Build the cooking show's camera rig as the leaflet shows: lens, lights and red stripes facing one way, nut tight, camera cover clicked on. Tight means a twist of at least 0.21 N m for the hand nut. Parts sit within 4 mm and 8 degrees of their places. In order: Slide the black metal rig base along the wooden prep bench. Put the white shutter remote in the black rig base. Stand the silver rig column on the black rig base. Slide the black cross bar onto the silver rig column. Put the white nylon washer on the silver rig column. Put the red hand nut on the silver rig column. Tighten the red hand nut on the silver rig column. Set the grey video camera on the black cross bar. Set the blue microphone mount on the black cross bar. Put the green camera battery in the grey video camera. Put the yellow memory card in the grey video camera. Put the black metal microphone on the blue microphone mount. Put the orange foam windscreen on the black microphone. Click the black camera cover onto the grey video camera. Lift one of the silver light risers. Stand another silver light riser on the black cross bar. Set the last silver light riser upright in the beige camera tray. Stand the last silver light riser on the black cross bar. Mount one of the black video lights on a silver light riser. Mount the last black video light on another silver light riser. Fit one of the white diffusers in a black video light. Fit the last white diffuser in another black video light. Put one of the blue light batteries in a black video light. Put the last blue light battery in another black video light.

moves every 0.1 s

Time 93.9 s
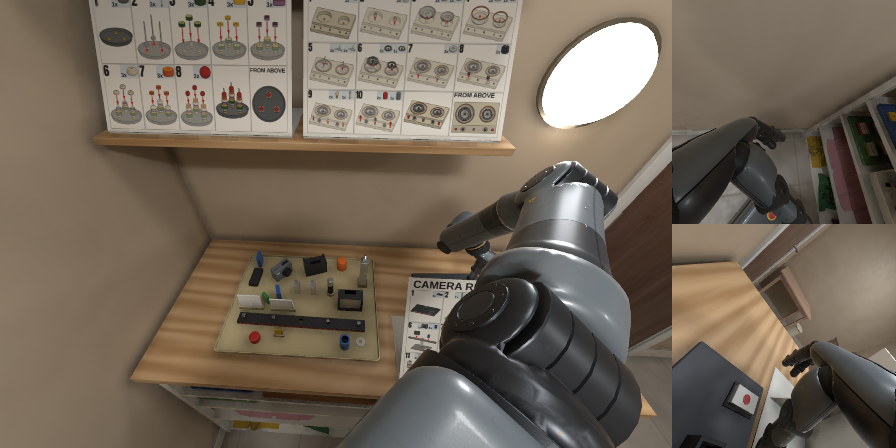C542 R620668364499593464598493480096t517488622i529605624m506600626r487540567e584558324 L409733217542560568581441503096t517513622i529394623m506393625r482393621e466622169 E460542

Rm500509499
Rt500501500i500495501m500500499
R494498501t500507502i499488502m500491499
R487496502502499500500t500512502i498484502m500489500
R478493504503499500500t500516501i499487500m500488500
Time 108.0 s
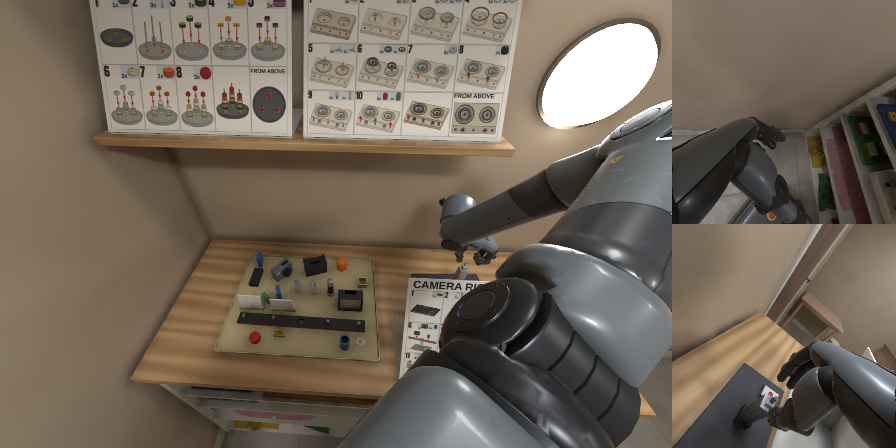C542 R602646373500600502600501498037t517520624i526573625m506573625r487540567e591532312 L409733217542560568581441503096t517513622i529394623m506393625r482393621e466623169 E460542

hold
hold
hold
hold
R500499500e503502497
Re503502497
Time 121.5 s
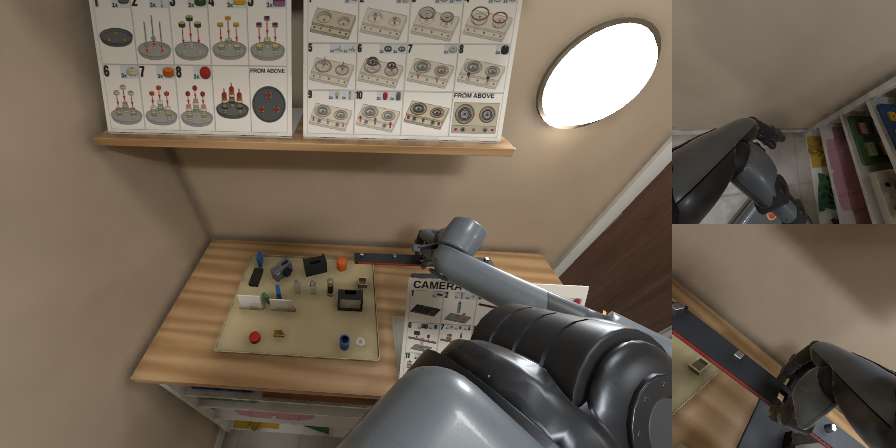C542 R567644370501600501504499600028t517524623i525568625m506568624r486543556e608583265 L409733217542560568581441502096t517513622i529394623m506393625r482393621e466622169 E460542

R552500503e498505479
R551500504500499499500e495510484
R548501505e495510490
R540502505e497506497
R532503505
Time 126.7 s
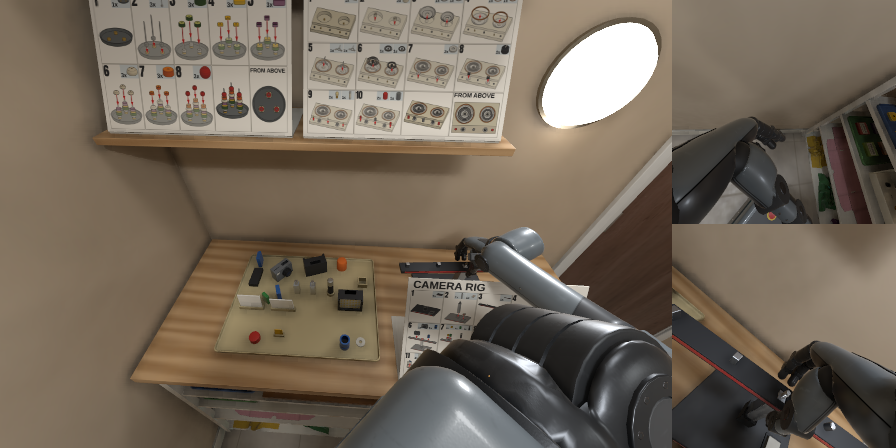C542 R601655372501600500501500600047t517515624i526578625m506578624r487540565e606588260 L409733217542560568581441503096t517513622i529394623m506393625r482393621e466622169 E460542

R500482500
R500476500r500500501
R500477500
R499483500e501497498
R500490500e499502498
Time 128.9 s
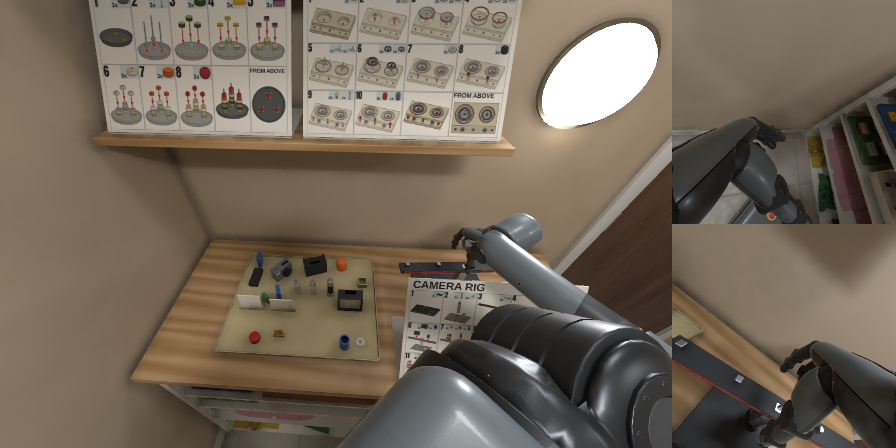C542 R594644372501600499509500600050t517500624i528590625m506544575r487540567e606588258 L409733217542560568581441503096t517513622i529394623m506393625r482393621e466622169 E460542

R463505502500514500500t500510493i499489487
R457507507500516500500t500511486i499489485
R453507512500516500500t500511487i499490490
R452507515500516500500t501510491i500497496
R451507512500515500500t501503496i500497499e477524531
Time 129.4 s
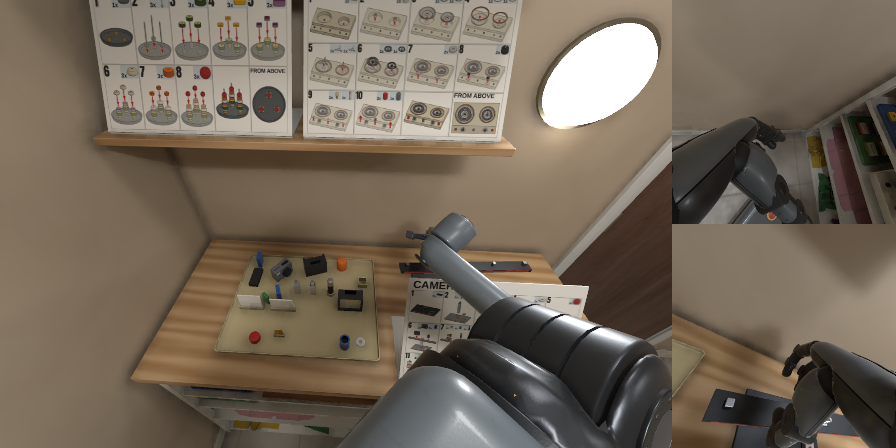C542 R572648376500600500535500594028t517516609i527576610m506544575r487540567e595604268 L409733217542560568581441503096t517513622i529394623m506393625r482393621e466622169 E460542

R450506506500513500500t500503499e477521528
R452507493500512500500t500503499i500497499m500500499e477519517
R456510481500510500500t500501500i500499500
R459512472500509500500t500502499i500497499
R462514468499509501500t500499500i500500501
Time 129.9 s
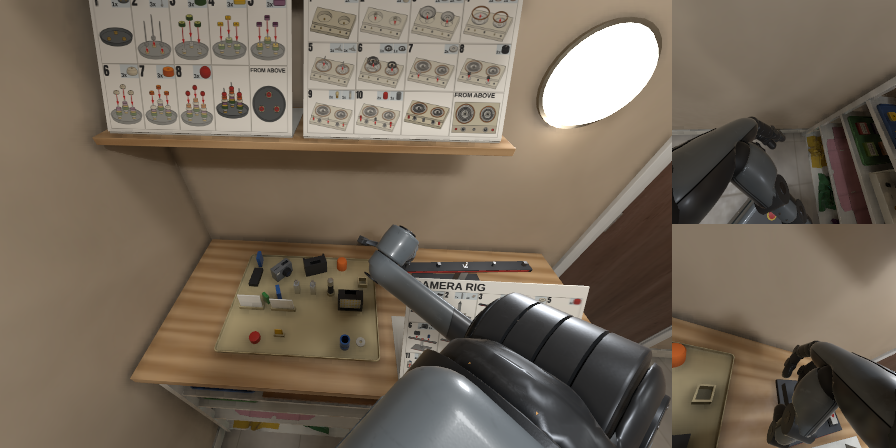C542 R545653369501600500557500582023t517520607i526573609m506544574r487540567e583614274 L409733217542560568581441503096t517513622i529394623m506393625r482393621e466622169 E460542

R466516466499508501500i500501500e484512489
R468518465500508500500t500499500i500501500e486510487
R473523465500508500500
R476527465499507500500
R479530464499506500500
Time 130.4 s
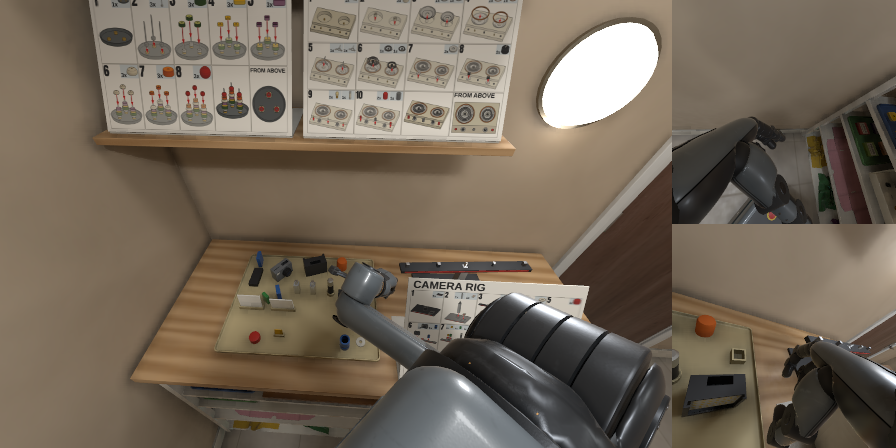C542 R529665350500600500568500573024t517519607i526574609m506544574r487540567e574620266 L409733217542560568581441503096t517513622i529394623m506393625r482393621e466622169 E460542

R481530463499506500500
R484529463499506500500e491503481
R486529464500506501500e493502482
R490528472500505501500e494501486
R494526482500503500500
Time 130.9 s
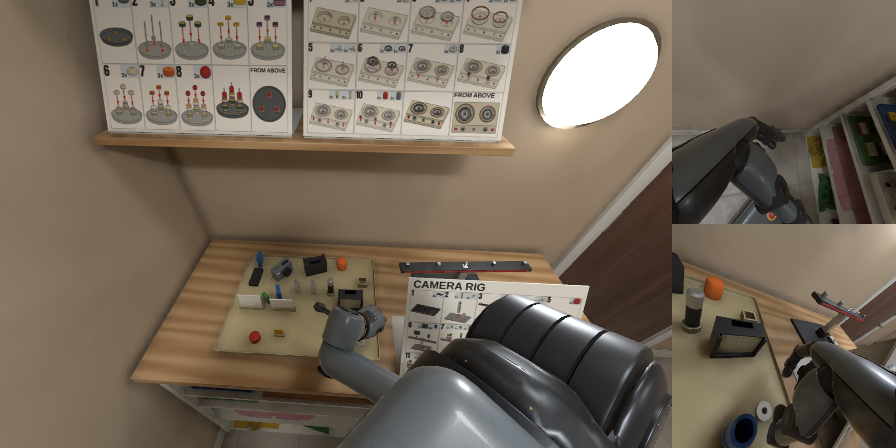C542 R521680333500600500575500566024t517519607i526574609m506544574r487540567e569622256 L409733217542560568581441503096t517513622i529394623m506393625r482393621e466622169 E460542

R497520490
R499513496
R500508499
R500504500
hold
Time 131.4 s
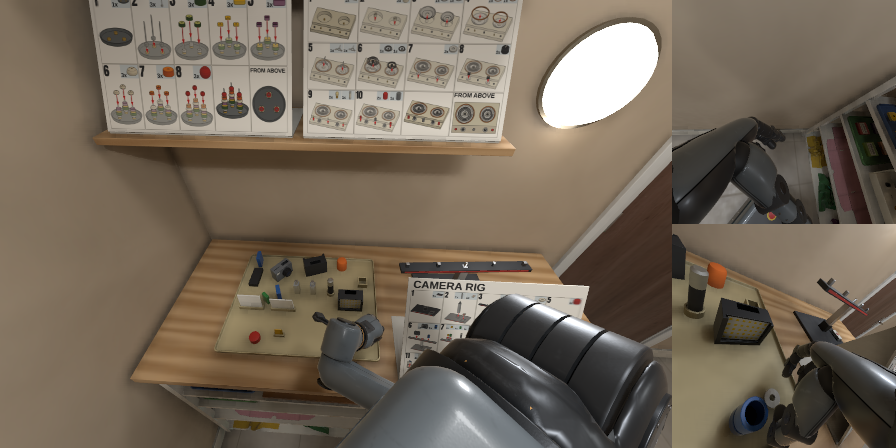C542 R520687330500600500576500566024t517519607i526574609m506544574r487540567e568622255 L409733217542560568581441503096t517513622i529394623m506393625r482393621e466622169 E460542

hold
R500500500
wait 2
R500501500
R500503500
R499504500
R499504501499500499500
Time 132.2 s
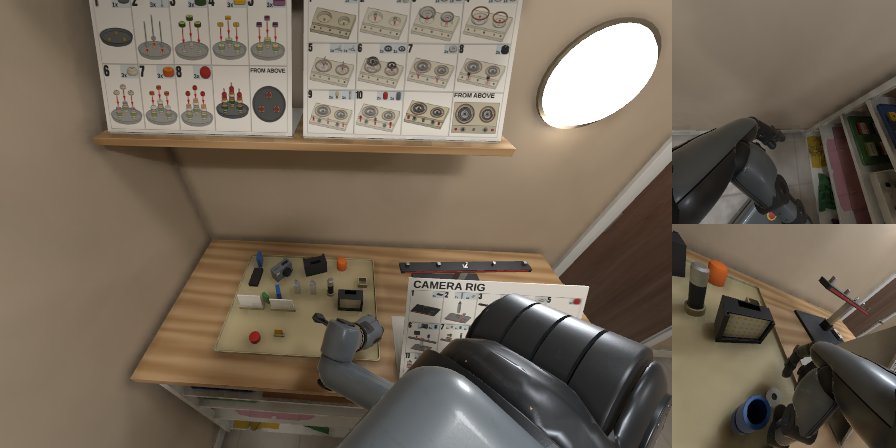C542 R520688330500600500576500566024t517519607i526574609m506544574r487540567e568622255 L409733217542560568581441503096t517513622i529394623m506393625r482393621e466622169 E460542

R499505501
R500506500
R500506499
R500505500
R500505500
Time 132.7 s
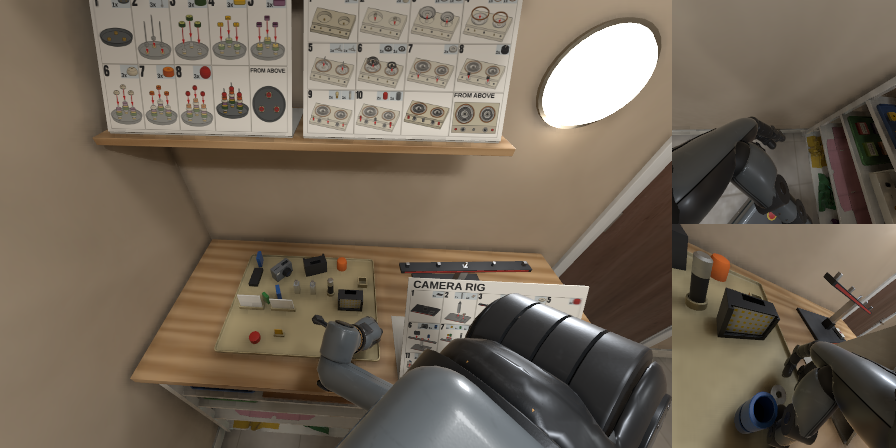C542 R520691330501600499575500566024t517519607i526574609m506544574r487540567e567623256 L409733217542560568581441503096t517513622i529394623m506393625r482393621e466622169 E460542

R500505500
R500505500
R500504500
R500504500
R500504500
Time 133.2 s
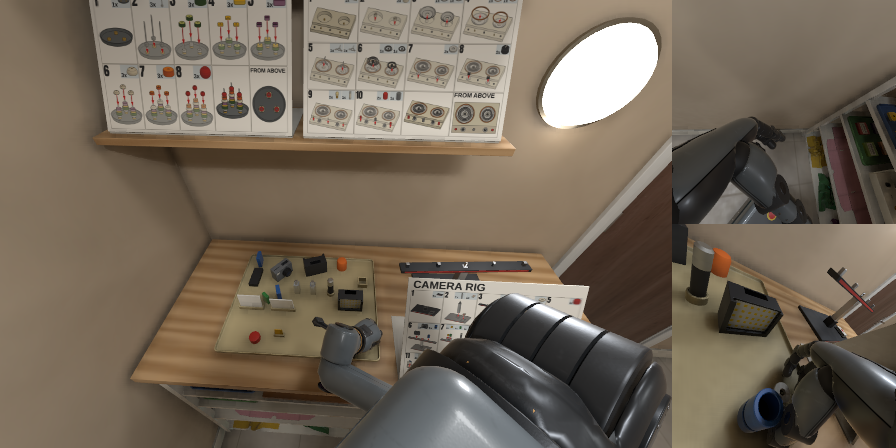C542 R520694330501600499576500566024t517519607i526574609m506544574r487540567e566623256 L409733217542560568581441503096t517513622i529394623m506393625r482393621e466622169 E460542

R500504500
R500504500
R500500500
Ri500501501
hold
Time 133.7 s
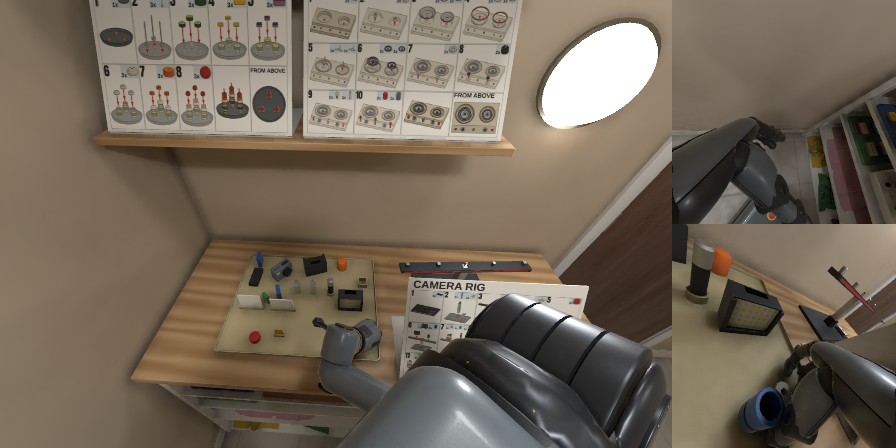C542 R520694330501600499576500566024t517519607i526573608m506544574r487540567e566623256 L409733217542560568581441503096t517513622i529394623m506393625r482393621e466622169 E460542

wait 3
Ri500500501
Rt500501501i500499501
Rt500505500i500496500
Rt500505500i500495500
Ri500495500
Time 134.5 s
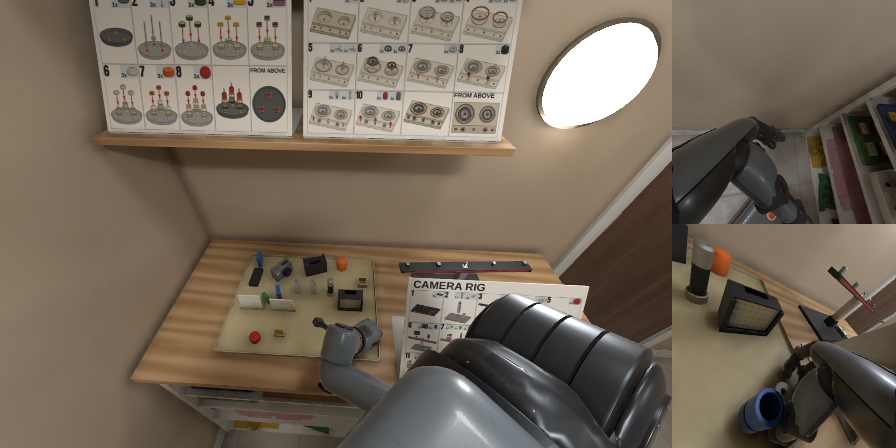C542 R520694330501600499576500566018t517523607i526569609m506544574r487540567e566623256 L409733217542560568581441503096t517513622i529394623m506393625r482393621e466622169 E460542

R499500500t500502500i500495500
Rt500502500i500495500
Rt500502500i500495500
Rt500503500i500495500
Rt500503500i500495500
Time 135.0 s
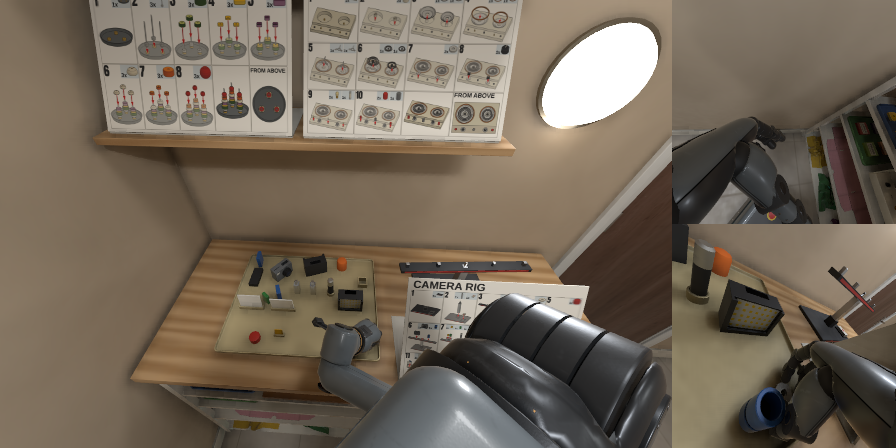C542 R520694330501600499576500566012t517526608i525563609m506544574r487540567e566623256 L409733217542560568581441503096t517513622i529394623m506393625r482393621e466622169 E460542

Rt500500499i500499500
R500501500t500502499i500498498m500500498r500500498
Rm500500497r500500497
R500501500t501504499i500496498m500500497
Rm500500497r500500497
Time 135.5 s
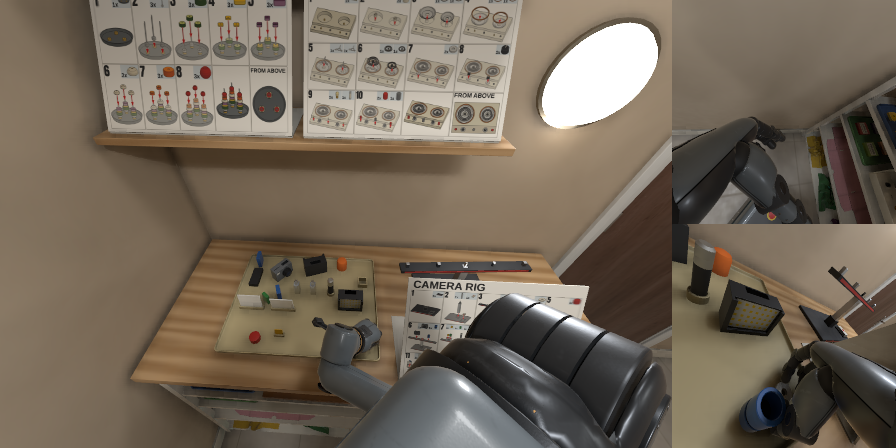C542 R520694331501600499576500566011t517527607i525563609m506544571r487540564e566623256 L409733217542560568581441503096t517513622i529394623m506393625r482393621e466622169 E460542

Rm500500497r500500497
R501502500m500500497
Rt500502499m500500497r500500497
hold
Rm500500497r500501498
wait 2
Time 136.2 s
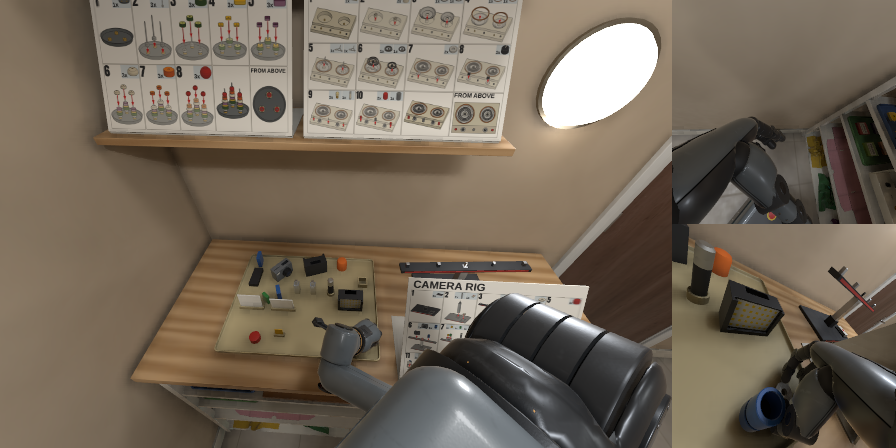C542 R520694331501600499575500566010t517527607i525563609m506544566r487541559e566623256 L409733217542560568581441503096t517513622i529394623m506393625r482393621e466622169 E460542

R501494500r500501499
R501484501
R501474503
R502467507500499500500
R507466520500496500500
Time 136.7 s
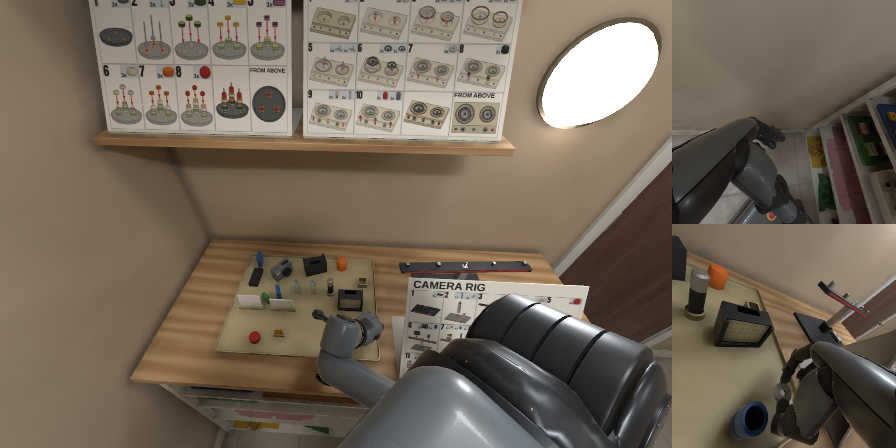C542 R521684332501600499575500566010t517527608i525563609m506544565r487542558e567622255 L409733217542560568581441503096t517513622i529394623m506393625r482393621e466622169 E460542

R512468533500494500500e512497519
R516471540500493500500
R519472542500492500500
R522472541501492499500
R523472538501491499500e516491521
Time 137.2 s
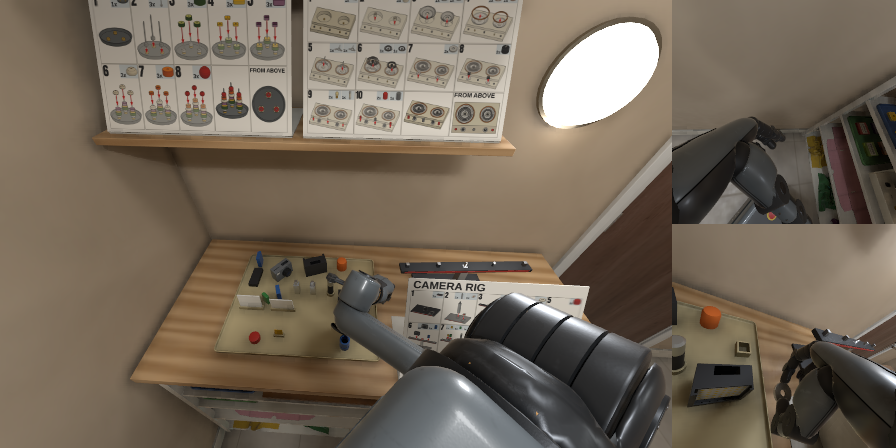C542 R530667352501600499566500575010t517527608i525563609m506544565r487542558e574620266 L409733217542560568581441503096t517513622i529394623m506393625r482393621e466622169 E460542

R525471536500491500500e518489520
R528470534500491500500e519487517
R533470528501490500500e522485509
R539472520501490500500e526481499
R545480509500488500500
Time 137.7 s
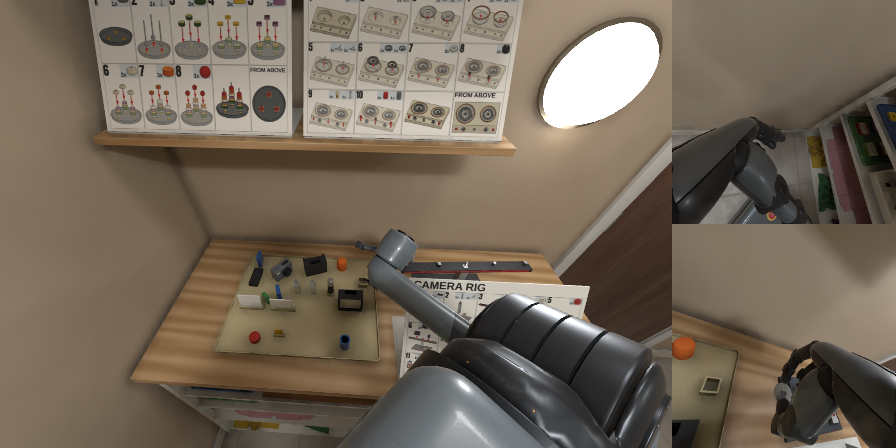C542 R547652369501600500551500586010t517527608i525563609m506544565r487542558e586612272 L409733217542560568581441503096t517513622i529394623m506393625r482393621e466622169 E460542

R550489501500486499500
R553495495501484499500
R553498494501483500500
R551500496500482500500
R550500499500482500500e523464483
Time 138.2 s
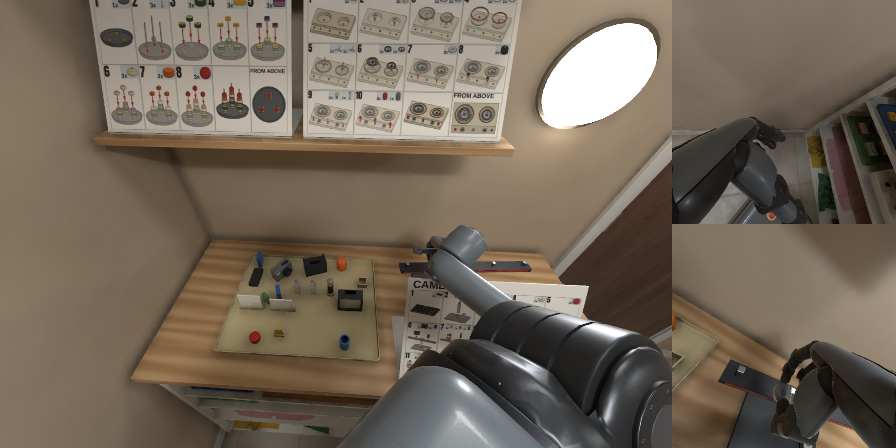C542 R575649368502600500522500598010t517527608i525563609m506544565r487542558e600596259 L409733217542560568581441502096t517513622i529394623m506393625r482393621e466623169 E460542

R548500504501482500500e521464493
R546501509501483500500e515473501
R540502511501486500500e508485506
R532502511500489499500e504493508
R521503508500492499500e501500507
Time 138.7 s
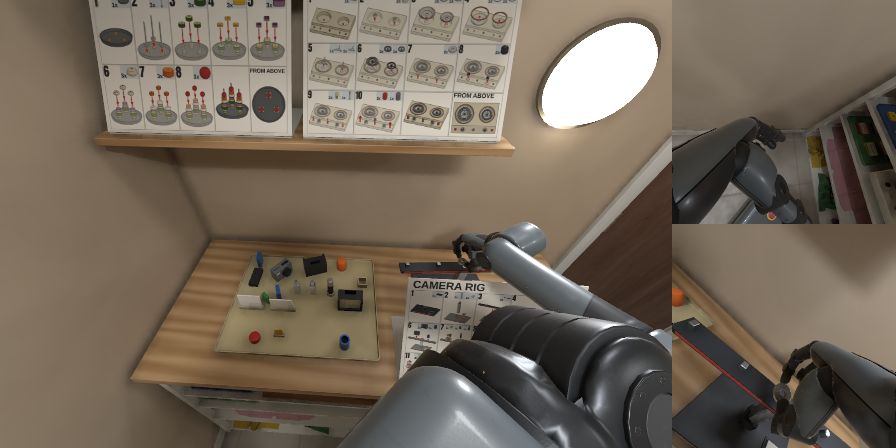C542 R597649371502600501495499600010t517527608i525563609m506544565r487542558e608584259 L409733217542560568581441502096t517513622i529394623m506393625r482393621e466623169 E460542

R512503504500496500500e499504504
R506502501500498500500e498503501
R503502500e499501501
hold
hold
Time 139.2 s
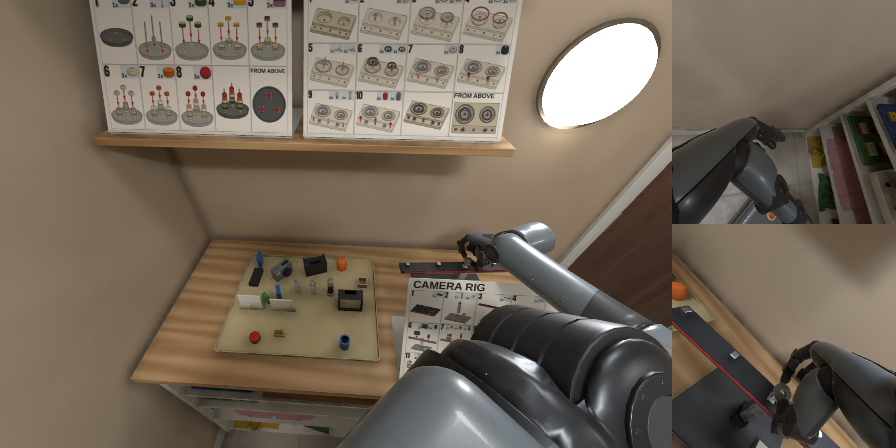C542 R602650373502600501488499599010t517527608i525563609m506544565r487542558e607585260 L409733217542560568581441503096t517513622i529394623m506393625r482393621e466623169 E460542

R500500501
hold
hold
hold
R500501499499500501500
R500503499497500503500
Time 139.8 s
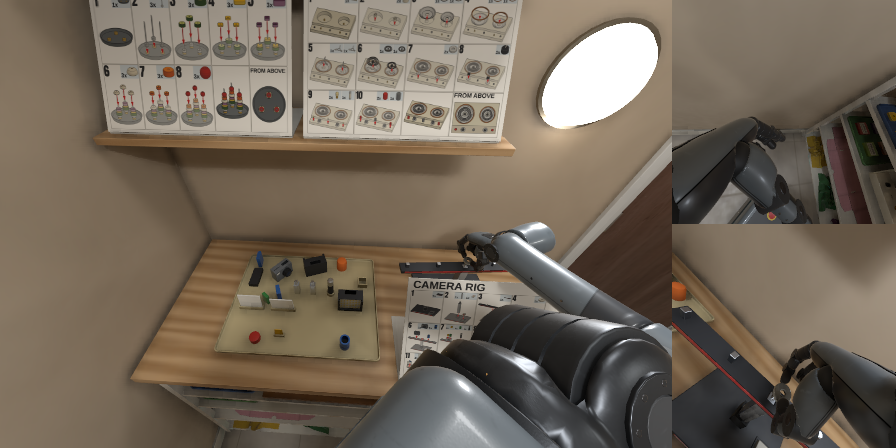C542 R602651373502600501488500599010t517527608i525563609m506544565r487542558e607585261 L409733217542560568581441503096t517513622i529394623m506393625r482393621e466622169 E460542

R500503500497500504500
R500502501
R500502500
R499503500
R500503500
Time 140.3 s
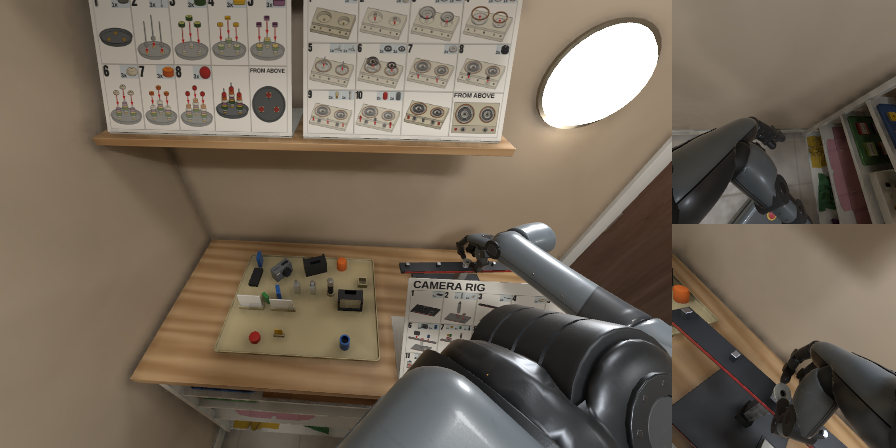C542 R602652373498600498488502599010t517527608i525563609m506544565r487542558e608584262 L409733217542560568581441503096t517513622i529394623m506393625r482393621e466622169 E460542

R500504500
R500505500
R500504500
R500504500
R500504500
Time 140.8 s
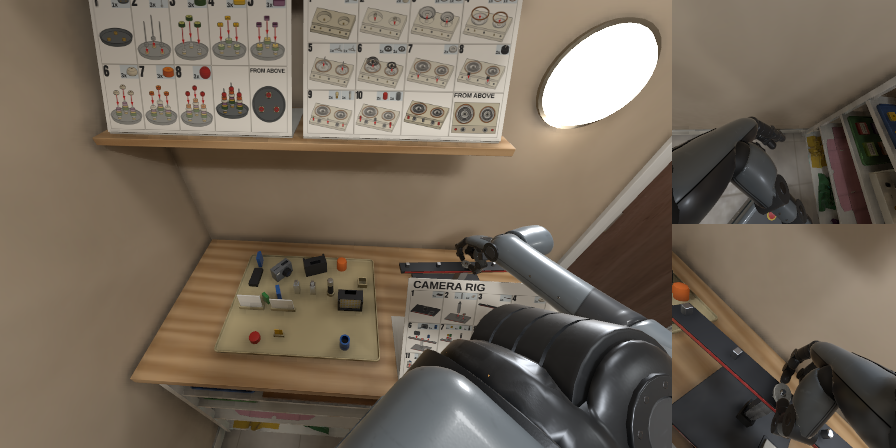C542 R602654373498600498488502599010t517527608i525563609m506544565r487542558e607585262 L409733217542560568581441503096t517513622i529394623m506393625r482393621e466622169 E460542

R500504500
R500504500
R500503500
hold
R500500500t502502499
